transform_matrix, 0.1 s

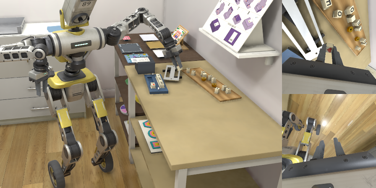R 270 -282 103, -12 -6 -99, 47 -88 0, 30. L 307 528 86, 37 26 -89, 86 28 44, 19. Base. Camera 1723 -636 792, -76 48 -44, 53 85 1
right matrix: 0.873 0.474 -0.118 0.270 0.470 -0.881 -0.060 -0.282 -0.132 -0.003 -0.991 0.103; gripper: 0.030
left matrix: -0.362 0.856 0.369 0.307 0.924 0.278 0.262 0.528 0.122 0.435 -0.892 0.086; gripper: 0.019
base: 0.000 0.000 0.000

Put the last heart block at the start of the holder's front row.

left matrix: -0.482 0.816 0.318 0.293 0.875 0.429 0.227 0.499 0.049 0.387 -0.921 0.088; gripper: 0.010
